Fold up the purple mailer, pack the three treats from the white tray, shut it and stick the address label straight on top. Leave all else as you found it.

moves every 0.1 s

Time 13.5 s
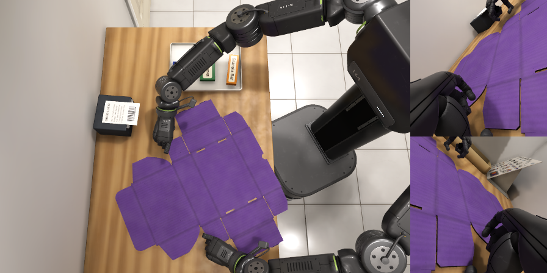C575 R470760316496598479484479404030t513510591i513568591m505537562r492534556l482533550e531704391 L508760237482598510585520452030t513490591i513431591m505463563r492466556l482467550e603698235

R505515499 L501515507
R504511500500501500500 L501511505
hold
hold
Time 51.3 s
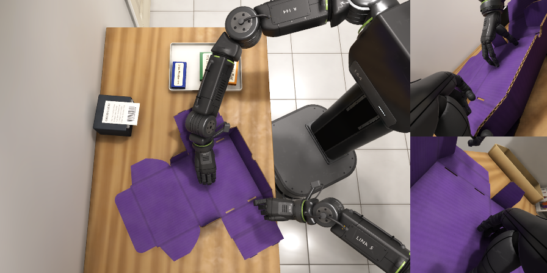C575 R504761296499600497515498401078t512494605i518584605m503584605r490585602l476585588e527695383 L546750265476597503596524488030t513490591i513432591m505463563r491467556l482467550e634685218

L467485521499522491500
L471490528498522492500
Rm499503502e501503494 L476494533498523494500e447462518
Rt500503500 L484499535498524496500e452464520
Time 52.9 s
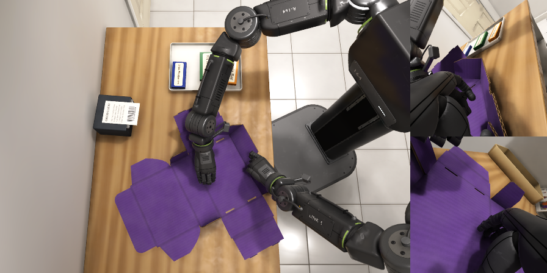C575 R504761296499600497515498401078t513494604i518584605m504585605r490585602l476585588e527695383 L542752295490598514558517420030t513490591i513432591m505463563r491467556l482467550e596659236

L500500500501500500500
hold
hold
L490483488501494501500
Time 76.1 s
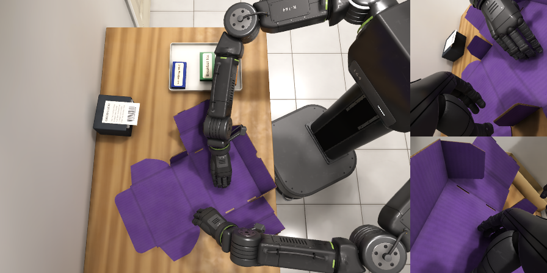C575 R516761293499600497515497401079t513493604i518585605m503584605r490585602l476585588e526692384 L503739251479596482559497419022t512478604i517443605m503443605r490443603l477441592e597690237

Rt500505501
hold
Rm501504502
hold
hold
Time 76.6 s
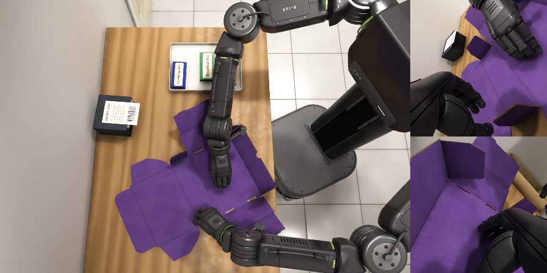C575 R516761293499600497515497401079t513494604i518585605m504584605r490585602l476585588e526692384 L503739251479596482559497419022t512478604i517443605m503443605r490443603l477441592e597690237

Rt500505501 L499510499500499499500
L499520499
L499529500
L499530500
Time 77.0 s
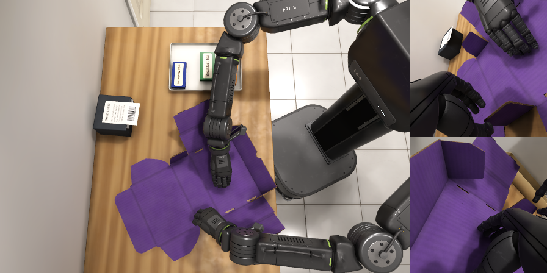C575 R516761293499600497514497401079t513494604i518585605m504584605r490585602l476585588e526692384 L503744251480596481559497419022t512478604i517443605m503443605r490443603l477441592e596692238

Rm500504501 L499523500
hold
L500505499
Lt501497500i500502500m500503500r500504500l500503500
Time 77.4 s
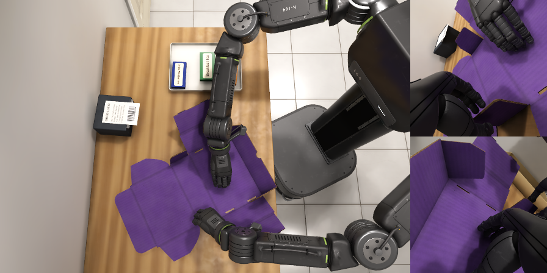C575 R516761293499600498515498401079t513494604i518585605m503584605r490585602l476585588e526692384 L503749251480596481559497420022t512478604i517443605m503443605r490443603l477441592e596695240

Lt501495500i500504500m500505500r500506500l500505500
Lm500505500r500506500l500505500
Rt500506502 Lt500495500i500504500m500505500r500506500l500505500
Rm500505502 Lt500496500i500504500m500505500r500506500l500505500
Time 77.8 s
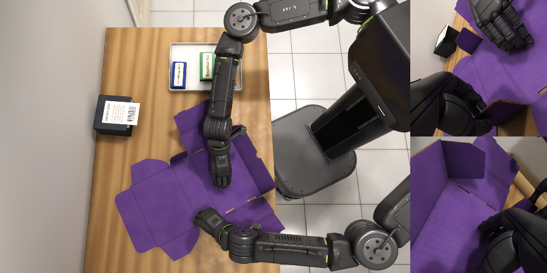C575 R516761293499600498515498401079t513494604i518585605m503584605r490585602l476585588e526692384 L503749251480596481559497420011t513472604i517448605m503449605r490450603l477447592e596695240

Lt500496500i500504500m500505500r500506499l500505500
Lt500496500i500505500m500505500r500506499l500506500
Lt500495500i500505500m500505500r500505500l500506500
Lt500495500i500505500m500505500r500503500l500505500
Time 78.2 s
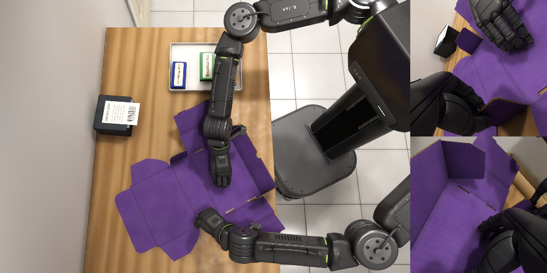C575 R516761293499600497515497401078t513494605i518585605m503585605r490585602l476585588e526692384 L503749252480596481559497420003t513469605i517453605m503454606r489456602l476453592e596695240

Rt500505501i500499500m500501500 Lt500501500i500505500m500500499
Rt500509502i500496501m500498500 Lt500491497i500503499m500503498r500503500l501504500
Rt500514502i500493501m500496500 Lt503476489i499510495m501507496
Rt500513502i500495501 Lt505463478i499517490m501512494
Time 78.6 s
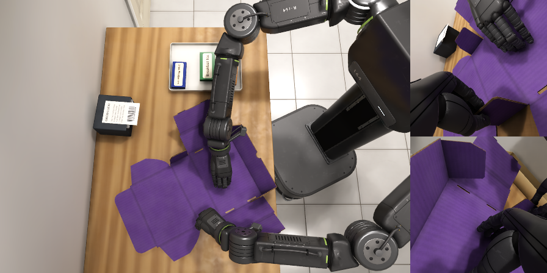C575 R516762293499600498515498401077t512494605i518583606m503584604r490585602l476585588e526691383 L503750251480596481559497419000t513466604i517456605m504454606r489460602l477458592e596695240

Rt500510502i500497501m500498502 Lt506462475i499519489m501513493
Rt500507502i500498501m500499502 Lt506464476m500514492
Rt500506501i500499500 Lt506465477i499520489m500515492
Rt500504501m500500502
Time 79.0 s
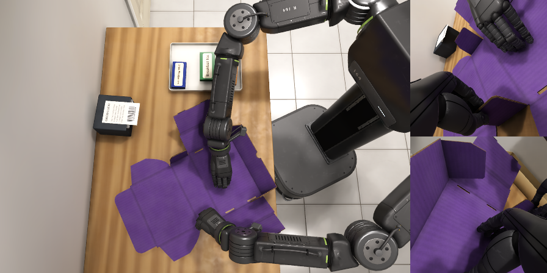C575 R516762293499600498515498401077t512494604i517583606m503584604r490585602l476585588e526691383 L503750251480596481559497419000t512465604i517456605m504454606r489460602l477459592e596695239

Rt500508502i500498500m501499502
Rt500513503i500496501m501497502
Rt501520503i500493501m501496502
Rt501519503
Rt501517502i500495500 L501499500500500501500
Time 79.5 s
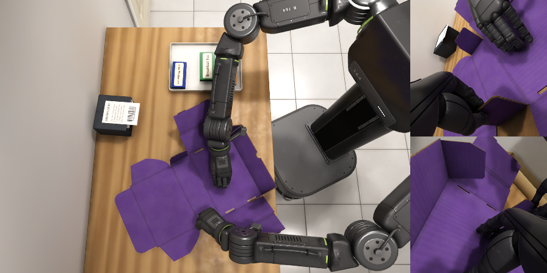C575 R516762293499600498515498401073t512496605i517579607m503584604r490585602l476585588e526691383 L503750251480596481559497419000t512465604i517456605m504454606r489460602l477459592e596695239

Rt501513502i500498500m500497501 L504497501499500502500
Rt500510501i500500499m500498501 L508494504498500504500
Rt500509501 L513492506497499505500e519494482
Rt500507501i500501499m500499501 L518491510497499507500
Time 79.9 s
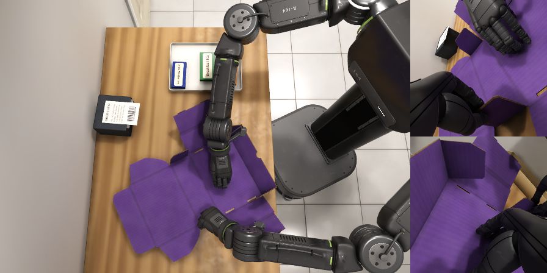C575 R516762293499600499515499401073t512496605i517579607m503583604r490585602l476585588e526691383 L504749252477595480559497419000t512465604i517456605m504454606r489460602l477459592e600695236

Rt500506501i500502499m500500501 L522492511496500508500
Rt500504501i500503499 L526494513496500509500
Rt500503501i500504499 L528497515495500509500
Rt500502501 L529500516495500509500
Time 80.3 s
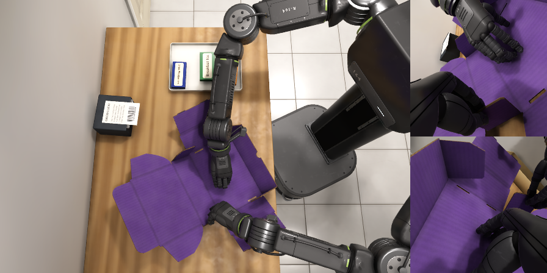C575 R516762293500600499515499401074t512495605i517579607m503583604r490585602l476585588e526691383 L511746255467591474560499420000t512465604i517456605m504454605r489461602l477459592e609694229

Rm500501501 L529505516495500509500
L528509515496500509500
Rt501504500i500502499 L527514515496500508500
Rt501504501m500500502 L525517513496501507500t508465477i499521488m501516492r499495503
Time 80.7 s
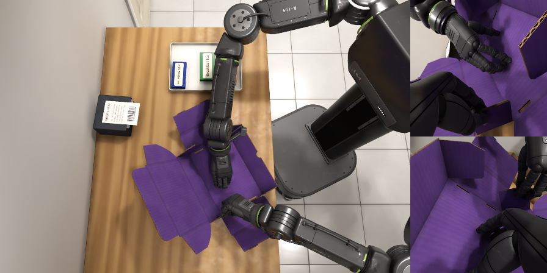C575 R516762293500600499515499401074t512495605i517580607m503583604r490585602l476585588e526691383 L520747260456584469560502420000t511465603i517456605m504454605r490465600l477459592e618696225

L521519511497500507500
Rt501504501 L517519509497500505500i499521487m501516491r498491505
Rt501502500i500503499m500500501 L513519507498500504500
Rt501504501i500502499 L508517504498500502500t509465476i499522487r497487506
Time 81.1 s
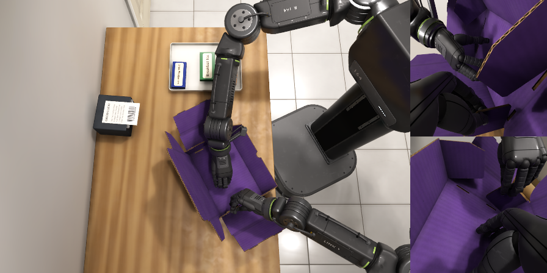C575 R516762293499600499515499401074t512495605i517580607m503583604r490585602l476585588e526692383 L525750263448578466559504420000t512464604i517456605m503454605r491468598l477459592e624701225

L504516502
Rt501503501i500503499 L502514500r496484508
Rt501502500 L500514499
Rt501503500i500502499 L499514498t509465476r496481509
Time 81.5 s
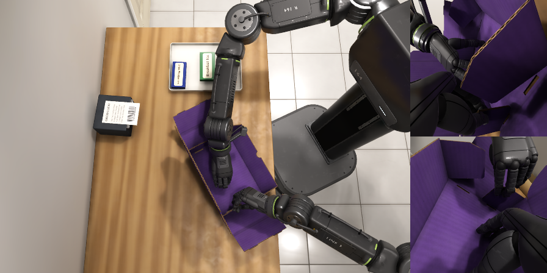C575 R517762293499600499515499401074t511496605i517580607m503584604r490585602l476585588e526692383 L527752264446576465559504419000t512464603i517456605m503454605r492470597l477459592e626704226

Rt501505501 Lt507465476i499520489m501513494r498491505
Rt502504501
Rt502503501i501503499
Rt502502500
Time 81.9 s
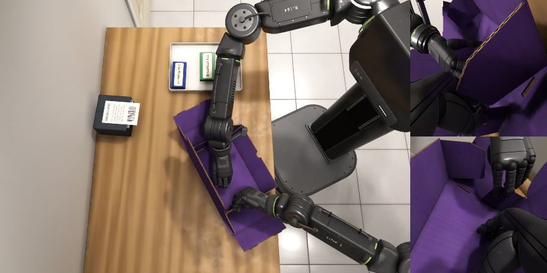C575 R517762293499600499515499401074t511496605i517580607m503584604r490585602l476585588e526692383 L527753265446576465559504419000t512464603i517455605m502454605r492471596l477459592e626704226

Rt502501500m501500501
R499511502
R500501502t502500501 L499510495501499497500
R500487502i500503499 L500510495501498497500
R500467503
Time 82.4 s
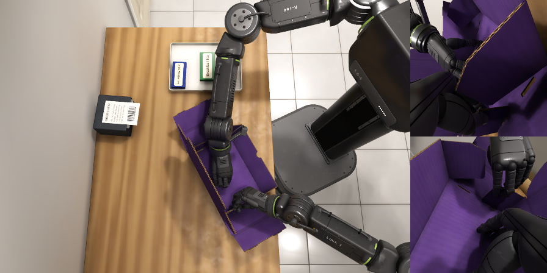C575 R517761294499600499515500401075t512496605i517581607m503585604r490585602l476585588e526691383 L527753265446576465559504419000t512464603i517455605m501454605r492471595l477459592e626704226

R502448505t501501500e493466513
R512443513498502500500t500499500i500504499
R523451523496504499500m500501500
R535470534493507499500
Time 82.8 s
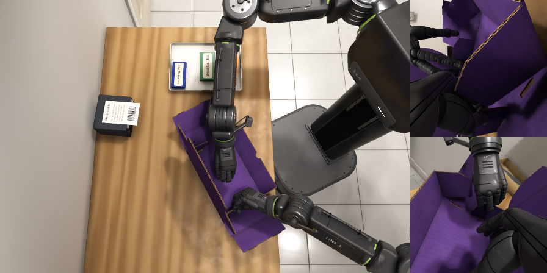C575 R519745297499600498513498401076t513495605i517582606m504584605r490585602l476585588e524680391 L527753264446577464560504420000t511464603i517455605m501454606r492471595l477459592e627704226

R544488541490509499500 L501509498
R548503543489510498500
R545513540489509498500
R527526525492506498500
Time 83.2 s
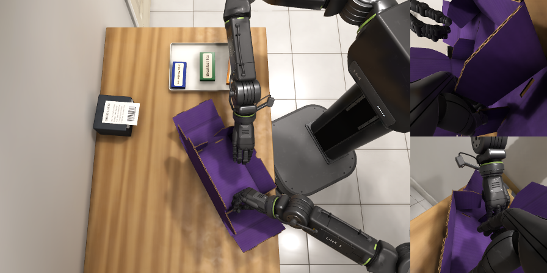C575 R533743310499599487503487401077t513494605i517583606m504585605r490585602l476585588e527680409 L527753264447577464560504420000t511464603i517455605m501454606r492471595l477459592e627704226

R507533509
R489525495
R481510489
R479496488
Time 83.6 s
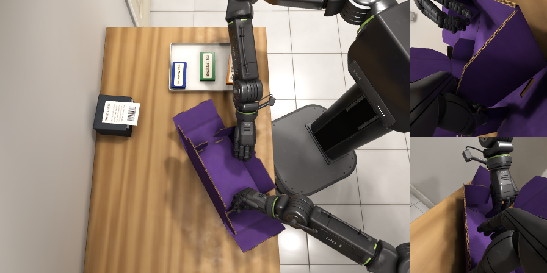C575 R534750312500599483500483401077t513494605i517583606m504585605r490585602l476585588e528686411 L527753264447577464560504420000t511464603i517455605m501454606r492471595l477459592e627704226

R481492489 L501509498500499498500
R482493490e495487488 L501510498498499503500
R484494491e496490489 L502510499495499508500
R488496493t498501500e497492492 L503511499493500512500
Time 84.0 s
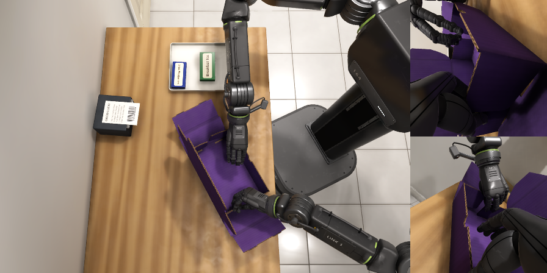C575 R528748309500599483500483401078t514493605i517583606m504585605r490585602l476585588e527682407 L527753264445575463560505420000t511464603i517455605m501454606r492471596l477459592e628706226

Re498495495 L503510499492500514500
L502510499491500515500
Rt498501500 L502510499491499516500
L502509499490499516500
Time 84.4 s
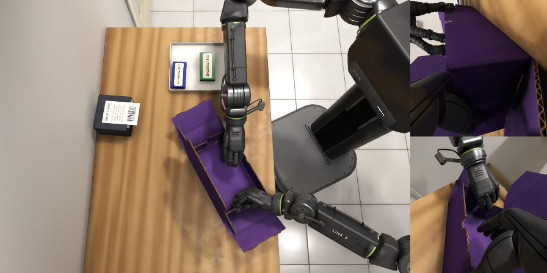C575 R526748307500599483500483401078t513494604i517583606m504585605r490585602l476585588e526680406 L527754264431558457558508419000t510463603i517454605m501453606r491468598l477459592e634715230

Rt498501500 L502509499491499515500
L502508499493499511500
hold
hold
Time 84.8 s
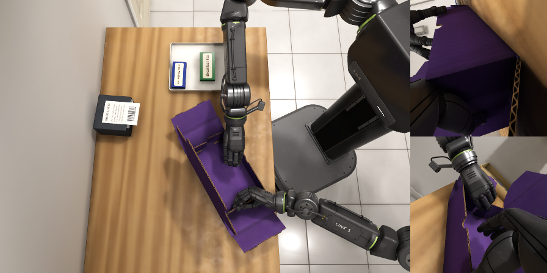C575 R525748307500599483500483401077t512495604i517583606m504585605r490585602l476585588e526680406 L527754264425546453557510419000t510463603i517455605m501453607r491465599l477459592e639722235

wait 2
Rt500499500
hold
Rt501500500
R502501499
hold
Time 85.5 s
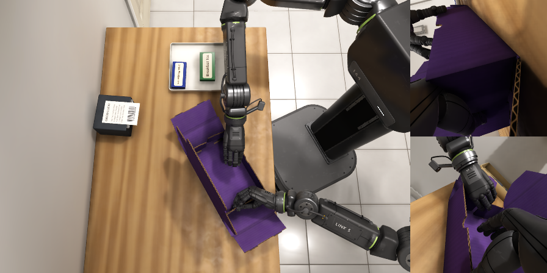C575 R525748307500599483500483401078t512494605i517583606m504585605r490585602l476585588e526680406 L527754264425546452558510419000t510463603i517454605m501453607r491465599l477459592e639722234

hold
hold
hold
R501486501
R499472503
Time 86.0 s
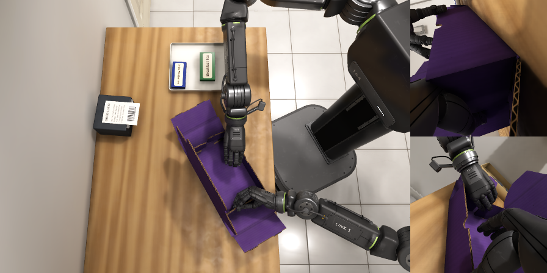C575 R526747307500599483500483401077t513494604i517583606m504585605r490585602l476585588e526680406 L527754264425546452558510419000t510463603i517454605m501453607r491465599l477459592e639722234

R490457510
R479452517t500503500m500496500r500497500l500498501
R467453526500497500500t500504500i500500499m500495500r500495500l500496502
R461459531501492500500t500504500
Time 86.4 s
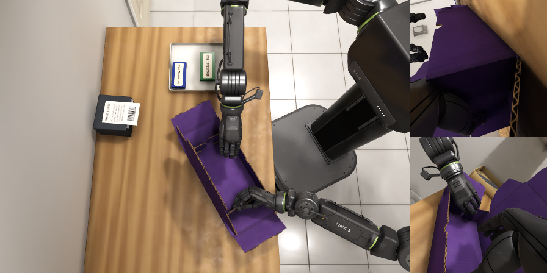C575 R520733312499599483500483401073t513497605i517582606m504582605r490583602l476583588e528673413 L527754264425546452558510419000t510463603i517455605m501453607r491465599l477459592e639722234

R456468537501486500500
R454476541501480500500
R454484545501477499500
R457490547501476499500t500503500i501506498m500499500e502508503
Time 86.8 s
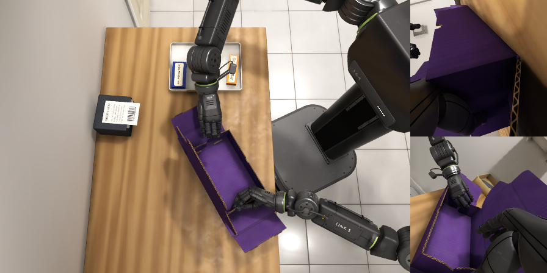C575 R507725323502599485515485402068t513499605i517579607m504580605r490580602l476581589e530675419 L527754264425546452558510419000t510463603i517455605m501453607r491465599l477459592e639722234

R461498552501482500500t500512501i500502500m500496501e502506504
R466506555t500499500i501503498m500500501e505505510
R471514559m500501500e508507516
R476521559i500500499e510508518
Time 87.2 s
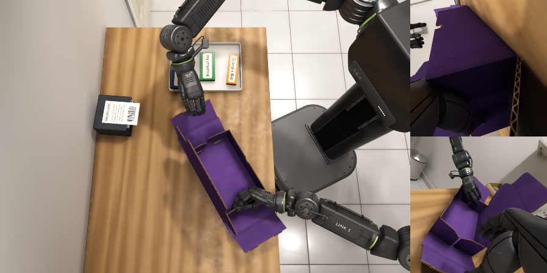C575 R495724341505599486533485407064t513504605i518581606m504578606r490580602l476581590e532677422 L527754264425546452558510419000t510463603i517455605m501453607r491465599l477459592e639721235

R481531550i500498500e508512513
R487540537t500499500i500498500e503513505
R492547521
R497548509
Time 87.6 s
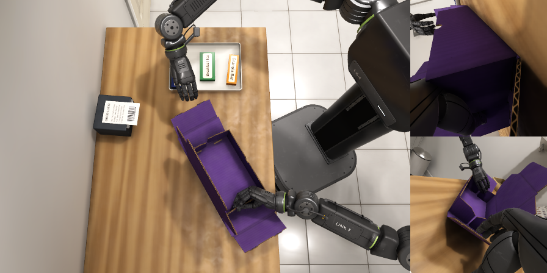C575 R488736357505599486533485407069t512499605i518580605m504580605r490580602l476581590e534681425 L527754264425546452558510419000t510463603i517455605m501453607r491465599l477459592e639722235

R499535502
R501519499500500500500
R501506499
R501501499
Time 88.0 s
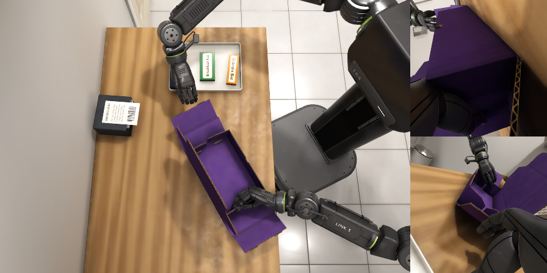C575 R488745358505599486533485407069t512499605i518580605m504580605r490580602l476581590e534685424 L527754264425546452558510419000t510463603i517455605m501453607r491465599l477459592e639722234

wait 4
R500499498
hold
hold
hold
R503501483500498500500
R505501469500497500500t500499500
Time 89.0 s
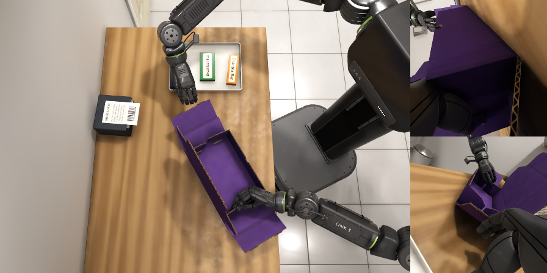C575 R488745357505599486534485407069t512499605i518580605m504580605r490580602l476581590e533685423 L527754264425546452558510419000t510463603i517455605m501453607r491465599l477459592e639722234

R510493461499497499500t500504500i500497500m500498500
R513483463497498499500t500501500i500499500m500499500
R519480463494499498500t500505500i500497500m500499500e497495495
R523483460490500496500t500498500i500502500m500502500e498498496
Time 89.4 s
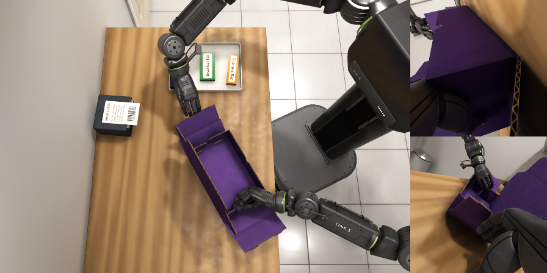C575 R491742345507598483536482408065t513501605i518578605m504578605r490580602l476581590e531685419 L527754264425546452558510419000t510463603i517455605m501453607r491465599l477459592e639722234

R526490454486500494500
R528495451483500493500m500503500
R528501450481500493500
R528507452480500492500t500501500i500499500m499500500r500499500e504535486
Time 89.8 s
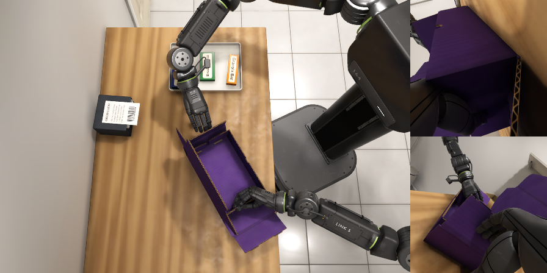C575 R500739329513593467534464413069t512499605i518579605m504580605r490580602l476581590e531688416 L527754264425546452558510419000t510463603i517455605m501453607r491466599l477459592e639722234

R525512457483500494500t500504500i500498500m500498500e506539484
R521516464488500495500t501513501i500495501m500495500r500494500l501495502e507536484
R515514474495501498500t501525499i500490500m500491500
R509513483500500500500t502537493i500483499m500487499
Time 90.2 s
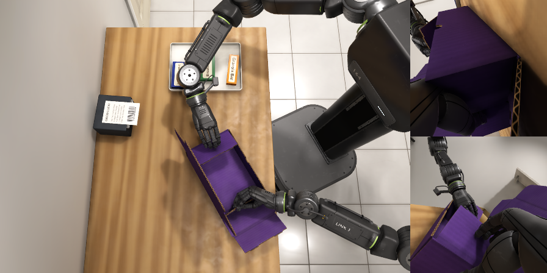C575 R507743317519586453531449420050t513510606i517570606m503576605r490576602l477577591e532699411 L527754264425546452557510419000t510463603i517454605m501453607r491465599l477459592e639722235

R506510489503500502500t502534490i500483497m500487498
R504509491504500502500t499490499i501504499m500498500r500496500l500496500
R504508492508500503500t500479501i501510500m500504501l499499500
R504508493512500505500t500476501i501513500
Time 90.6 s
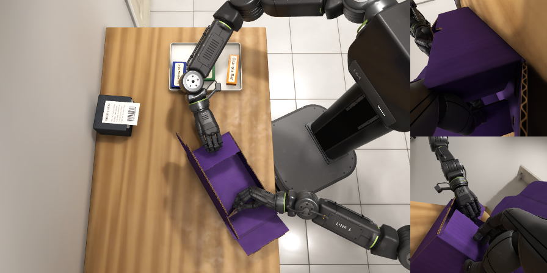C575 R508745314518587455532452419031t513521603i518563605m503567604r490573602l477573592e532700409 L527754264424545452557510419000t510462602i517453605m501453607r491466599l477459592e640722235

R502507494516500506500t500487500i500509500l499500500
R502507496517500507500t500499500i500501500l500499500
R501507497517500507500t500504500i499498500
R502507497517500507500i500496500m500498500r500497500l501497500
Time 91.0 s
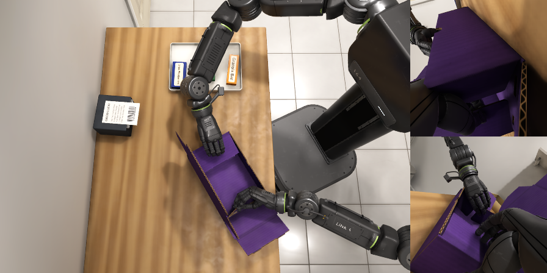C575 R509747313511595472535470411054t513505604i518573605m503571605r490571602l476573592e529695406 L527754264424545452557510419000t510462602i517453605m501453607r491466599l477459592e640722235

R501508497515500506500i500499500m500500501r500496500l501496500
R500510498514500505500t500508500i500497500m500498500r500496500l500495500
R499512499512500504500i500497500e494489485
R499514500512500504500
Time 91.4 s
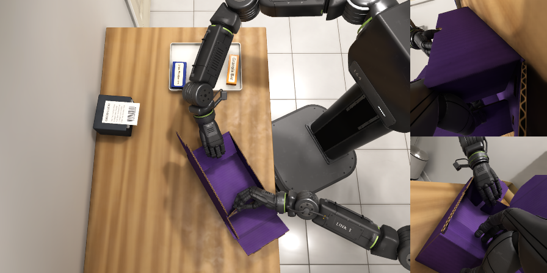C575 R509750313506599485536484408048t513510604i518570605m503570605r490567602l477568592e527690402 L527754264424545452557510419000t510462602i517453605m501453607r491466599l477459592e640722235

R497515499514499506500
R494516498518498507500
R492517496520497509500t500505500i500495500m500495500r500499500l500496500
R491517496521497509500
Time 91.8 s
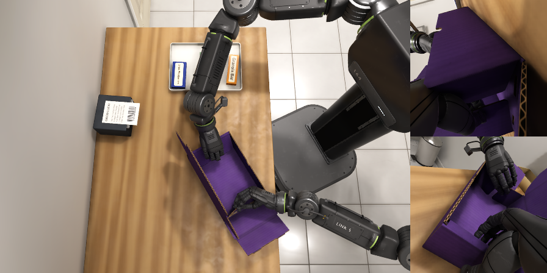C575 R508755313498600505538505408041t513515604i518568605m503569605r490568602l477567592e525687395 L527754264424545452557510419000t510462602i517453605m501453607r491466599l477459592e640722235

R493512498515498507500m500495500l500496500
R495507501t500504499i500496500m500495500l500496500
R496503503t500504499i500496500m500495500l500496500
R497502504500500501500t500504499i500496500m500495500
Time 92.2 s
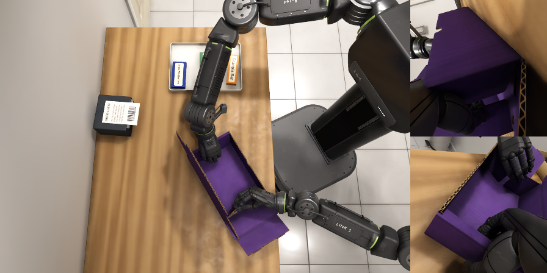C575 R506758313492598518539519410030t513521604i518563605m503564605r490567602l476561592e525685388 L527754264424545452557510419000t510462602i517453605m501453607r491466599l477459592e640722235

R498502504494499503500t500503500i500496500l500497500
R499501505488499506500t500503500m500496500e501503522
R500501506483498508500i500497500m500496500r500499500l500497500e503504532
R500501506480498509500t500504499i500496499m500495499l501497500
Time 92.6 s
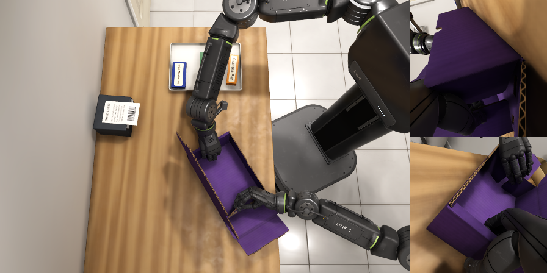C575 R505759313488599510539514409025t513524603i518560605m503561605r490567602l476559592e525686394 L527754264424545452557510419000t510462602i517453605m501453607r491466599l477459592e640722235

R500501506479497509500t500505499i500495499m500495499l501499500
R500500506479498509500t500506499i499495499m500495499r500499500l501499500
R499500506479498509500t501506499i499495499m500495499r500499500l500499500
R499500506480498509500t501506499i500495499m500495499l500499500
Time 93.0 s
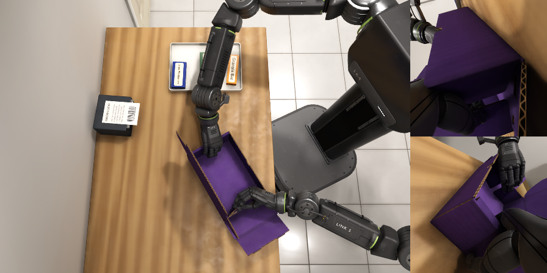C575 R505759315477596485542495409014t513530602i517556605m503557605r490566602l477558592e528690405 L527754264424545452557510419000t510462602i517453605m501453607r491466599l477459592e640722235

R499500505486498507500t501506498i500494499m500495499r500498500
R499500503492499504500t500506498i500494499m500495499
Rt500506498i500494499m500495499
Rt500506498i500493498m500494498r500498500
